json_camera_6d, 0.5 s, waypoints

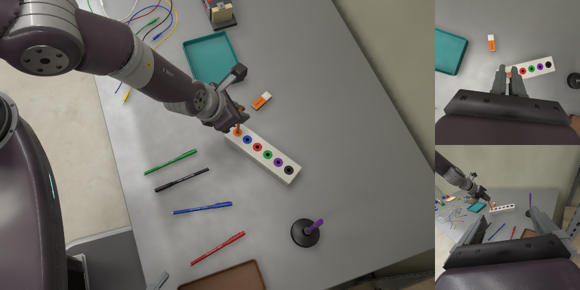R -50 253 605, 59 -66 46, 79 58 -19, 94. L 53 -71 862, 50 8 86, 46 82 -34, 13. Camera 1721, 0 -38 -92
{"right": {"position": [-0.050, 0.253, 0.605], "rotation": [0.140, -0.483, -0.864, 0.792, 0.578, -0.194], "gripper": 0.094}, "left": {"position": [0.053, -0.071, 0.862], "rotation": [0.731, -0.569, -0.375, 0.462, 0.819, -0.341], "gripper": 0.013}}

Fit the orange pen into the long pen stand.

{"right": {"position": [-0.050, 0.253, 0.605], "rotation": [0.139, -0.483, -0.864, 0.792, 0.578, -0.195], "gripper": 0.094}, "left": {"position": [0.053, -0.068, 0.867], "rotation": [0.731, -0.569, -0.377, 0.462, 0.819, -0.342], "gripper": 0.000}}
